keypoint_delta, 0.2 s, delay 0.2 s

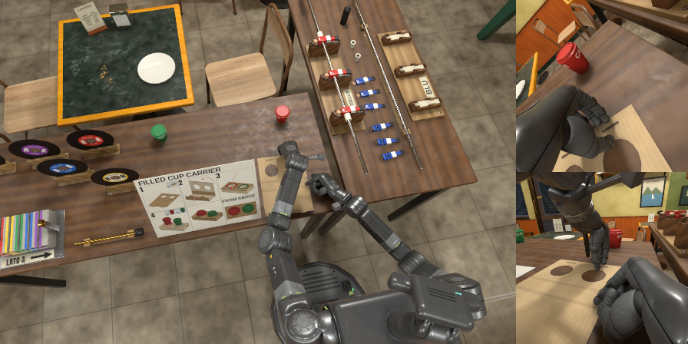R 217 1346 461, -74 66 15, -13 -36 92, 0, tips 21 44 80, 17 47 124, 6 43 75, -10 40 66, -22 39 60. L 150 1341 583, 0 100 1, 13 1 -99, 20, tips 15 -30 126, 21 -63 126, 4 -66 127, -13 -61 122, -28 -63 109. Base. Camera 1357, 1 93 36, 100 -1 0

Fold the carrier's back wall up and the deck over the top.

R499506500502502498502502498t501500500i499503501m500500500r500500500l500500500 L500503499498500513502500485t502485494i500505497m500503497r500499500l500499500 B500500500
